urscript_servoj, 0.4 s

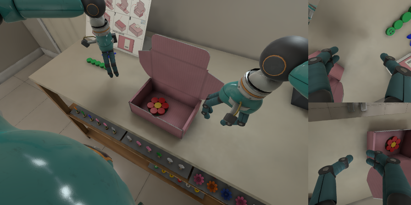R joints 115 89 -78 125 109 -75 -26, 427 -206 911, 1 21 -98, 7 97 21, 31, tips 0 -25 146, 12 23 147, -12 23 147. L joints 112 78 -81 106 99 -84 -87, 508 251 872, 0 0 -100, 77 64 0, 101, tips 0 60 146, 12 -58 147, -12 -59 147. Torso joints 376. Base. Camera 141 -175 1320, 49 31 -81, 48 -87 -4
servoj([2.0128, 1.5579, -1.3647, 2.1741, 1.9023, -1.3050, -0.4505]) # right
rq_move(192) # right
set_thumb([0.000, -0.025, 0.146]) # right
set_index([0.012, 0.023, 0.147]) # right
set_middle([-0.012, 0.023, 0.147]) # right
servoj([1.9627, 1.3667, -1.4140, 1.8545, 1.7284, -1.4592, -1.5261]) # left
rq_move(50) # left
set_thumb([0.000, 0.060, 0.146]) # left
set_index([0.012, -0.058, 0.147]) # left
set_middle([-0.012, -0.059, 0.147]) # left
set_torso([0.376])
set_base([0.000, 0.000, 0.0000])

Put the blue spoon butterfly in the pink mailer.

servoj([2.0088, 1.5560, -1.3676, 2.1733, 1.8998, -1.3023, -0.4515]) # right
rq_move(191) # right
set_index([0.012, 0.024, 0.147]) # right
set_middle([-0.012, 0.024, 0.147]) # right
servoj([1.8889, 1.3486, -1.3872, 1.4711, 1.7175, -1.4836, -2.2625]) # left
set_thumb([0.000, 0.060, 0.145]) # left
set_index([0.012, -0.059, 0.147]) # left
set_torso([0.377])
